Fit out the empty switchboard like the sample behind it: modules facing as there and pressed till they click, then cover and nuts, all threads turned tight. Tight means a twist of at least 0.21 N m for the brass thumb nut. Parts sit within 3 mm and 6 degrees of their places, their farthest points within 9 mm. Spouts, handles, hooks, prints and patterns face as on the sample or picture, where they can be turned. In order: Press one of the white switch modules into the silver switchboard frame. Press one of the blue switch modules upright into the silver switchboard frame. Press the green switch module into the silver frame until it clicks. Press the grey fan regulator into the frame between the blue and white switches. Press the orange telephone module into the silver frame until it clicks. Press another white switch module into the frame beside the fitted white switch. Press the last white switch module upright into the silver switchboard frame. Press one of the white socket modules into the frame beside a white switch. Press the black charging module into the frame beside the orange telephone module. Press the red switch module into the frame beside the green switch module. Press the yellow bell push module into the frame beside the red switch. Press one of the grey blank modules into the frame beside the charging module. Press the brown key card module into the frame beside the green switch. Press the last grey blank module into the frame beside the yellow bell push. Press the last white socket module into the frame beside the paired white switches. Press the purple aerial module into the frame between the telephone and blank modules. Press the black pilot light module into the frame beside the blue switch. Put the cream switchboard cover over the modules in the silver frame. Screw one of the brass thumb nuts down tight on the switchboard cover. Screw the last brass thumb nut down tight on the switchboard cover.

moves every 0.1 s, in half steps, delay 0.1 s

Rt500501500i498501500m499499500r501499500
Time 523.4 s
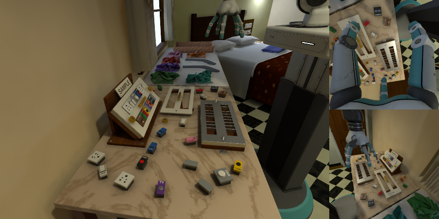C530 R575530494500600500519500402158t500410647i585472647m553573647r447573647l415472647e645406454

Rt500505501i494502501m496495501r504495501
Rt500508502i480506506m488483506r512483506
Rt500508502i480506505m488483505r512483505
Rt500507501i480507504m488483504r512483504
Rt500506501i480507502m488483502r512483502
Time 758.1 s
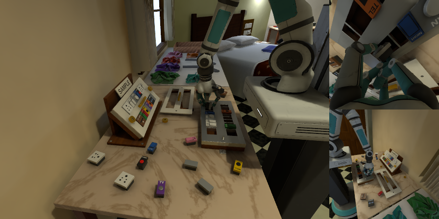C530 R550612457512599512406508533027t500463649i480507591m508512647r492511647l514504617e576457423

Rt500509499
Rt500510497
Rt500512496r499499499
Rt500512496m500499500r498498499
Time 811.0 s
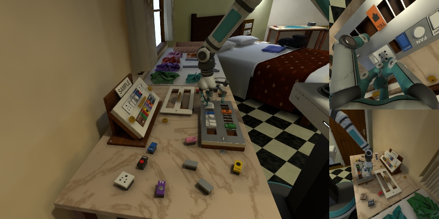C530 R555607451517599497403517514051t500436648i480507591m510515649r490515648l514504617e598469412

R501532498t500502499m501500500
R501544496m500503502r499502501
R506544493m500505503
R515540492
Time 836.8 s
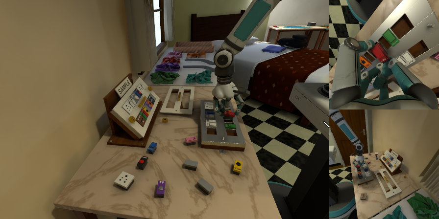C530 R564604418514599497404514524037t500452647i480507590m509513647r491512647l514504617e607458396

R502500486498488501500
hold
R502498501
hold
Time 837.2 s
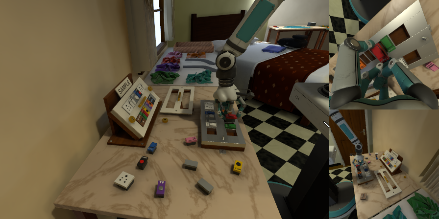C530 R564604415514599498402514516037t500452647i480507590m509513647r491512647l514504617e607458393

hold
hold
R501500502
R503500503
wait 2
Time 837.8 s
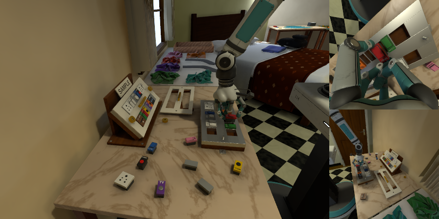C530 R564605415514599498402514516037t500452647i480507590m509513647r491512647l514504617e607458393

hold
Rt500510500
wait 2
Rt500506499m500498499r501495498
Rm500497499r501494497
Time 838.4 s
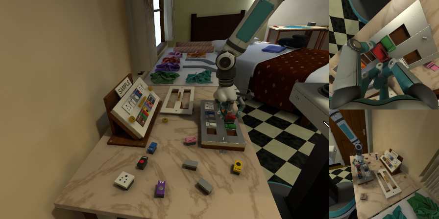C530 R564605415514599498402514516037t500455648i480507590m509515647r491514647l514504617e607458393

hold
hold
hold
hold
R502504501501496498500
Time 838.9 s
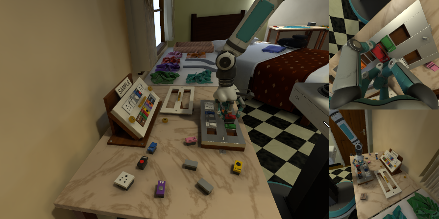C530 R564605415514599498402514516036t500454648i480507590m509514647r491513647l514504617e607458393

R504510501501494496500
R504518501501496496500
R502520501
R502516501
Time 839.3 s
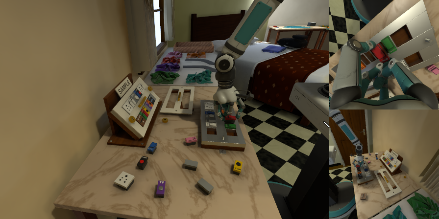C530 R565607415516599499402516513036t500454648i480507590m509514647r491513647l514504617e605459394

R502512501
hold
hold
hold
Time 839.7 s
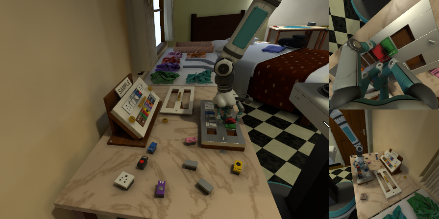C530 R564610415516599499402516513036t500454648i480507590m509514647r491513647l514504617e602461395

Rt500517497
hold
Rm500497499r501494497
Rt500514497r501492497
Rm500495498
hold
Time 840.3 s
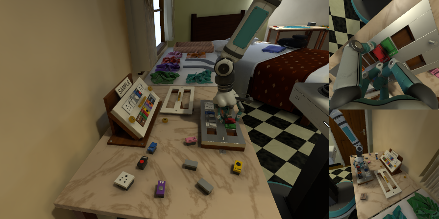C530 R565610415517599499402517513036t500457649i480507590m509515647r491515647l514504617e602461395

hold
hold
hold
R499506502
